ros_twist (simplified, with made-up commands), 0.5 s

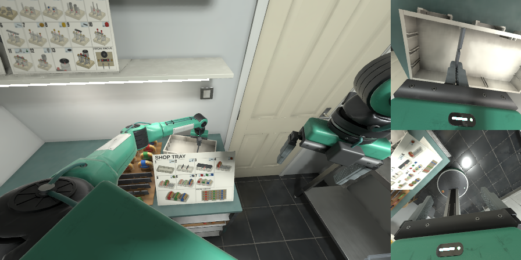R 403 -132 524, 0 0 -100, 0 -100 0, 110. L 697 286 97, 0 1 -100, -26 97 1, 3. Base. Head 26 43. Camera 131 37 808, 65 32 -68, 44 -90 0

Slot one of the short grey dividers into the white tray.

right_twist: {linear: {x: 0.000, y: 0.000, z: 0.000}, angular: {x: 0.00, y: 0.00, z: 0.00}}
right_gripper: {position: 0.110}
left_twist: {linear: {x: 0.001, y: 0.001, z: -0.077}, angular: {x: 0.00, y: 0.00, z: 0.00}}
left_gripper: {position: 0.000}
cmd_vel: {linear: {x: 0.000, y: 0.000}, angular: {z: 0.000}}
head: {pan: 0.00, tilt: 0.00}
